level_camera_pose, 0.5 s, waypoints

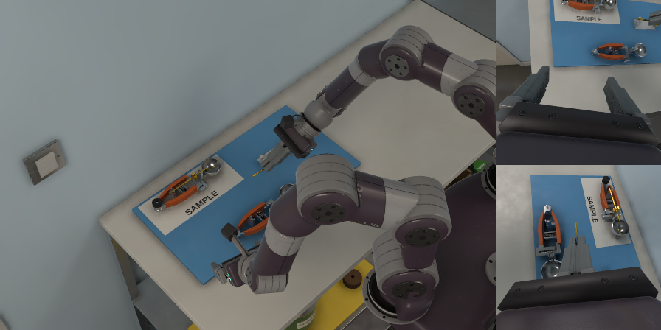R 11 1326 1069, -68 66 -31, -60 -27 75, 2. L -59 1275 773, -28 74 61, 88 -5 47, 94. Base. Camera 1446, -2 78 63, 100 3 0
R503831517432566469440473575002 L485819443472574561588495547094 B500500500

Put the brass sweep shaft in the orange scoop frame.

R500841497434568468438474574000
